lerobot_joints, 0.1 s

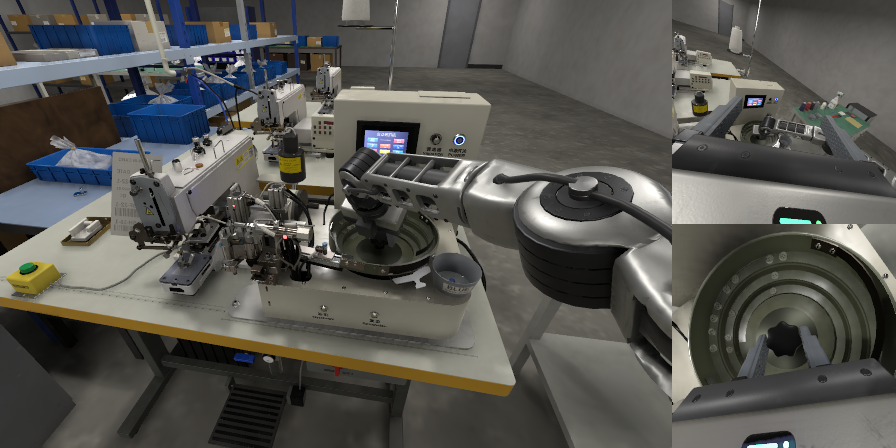R joints 93 -12 -117 35 -93 67 74, 646 3 888, 44 -18 -88, -36 -93 0, 44. L joints 74 53 6 134 -93 89 40, 330 208 1326, 81 -58 -7, -57 -81 10, 110. Torso joints 370. Camera 127 14 1262, 82 13 -56, 16 -99 0
{"right_j1.pos": 93.0, "right_j2.pos": -12.1, "right_j3.pos": -117.4, "right_j4.pos": 35.0, "right_j5.pos": -92.8, "right_j6.pos": 66.7, "right_j7.pos": 73.7, "right_grip.pos": 40, "left_j1.pos": 74.0, "left_j2.pos": 52.8, "left_j3.pos": 6.3, "left_j4.pos": 133.7, "left_j5.pos": -92.6, "left_j6.pos": 89.0, "left_j7.pos": 40.1, "left_grip.pos": 100, "t1.pos": 369.7}

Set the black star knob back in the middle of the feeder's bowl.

{"right_j1.pos": 91.4, "right_j2.pos": -15.3, "right_j3.pos": -117.4, "right_j4.pos": 28.4, "right_j5.pos": -92.2, "right_j6.pos": 69.1, "right_j7.pos": 75.6, "right_grip.pos": 53, "left_j1.pos": 74.0, "left_j2.pos": 52.8, "left_j3.pos": 6.3, "left_j4.pos": 133.6, "left_j5.pos": -92.6, "left_j6.pos": 89.0, "left_j7.pos": 40.1, "left_grip.pos": 100, "t1.pos": 369.7}
